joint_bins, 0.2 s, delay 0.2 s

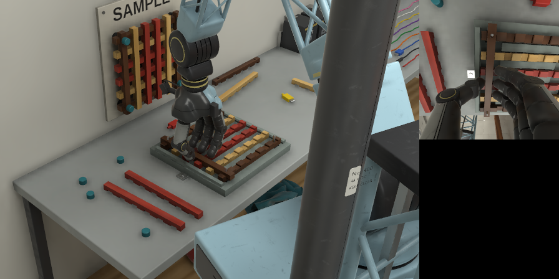R joints -3 35 -1 122 -6 22 76, 611 6 900, 2 -4 -100, 36 -93 5, 18, tips 0 -21 176, 30 19 178, 0 20 178, -30 19 178. Torso joints 559. Camera -377 513 1676, 73 -40 -56, -47 -88 2

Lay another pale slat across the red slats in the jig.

131 123 129 126 126 135 121 33 128 128 128 128 128 128 128 128 128 128 128 128 128
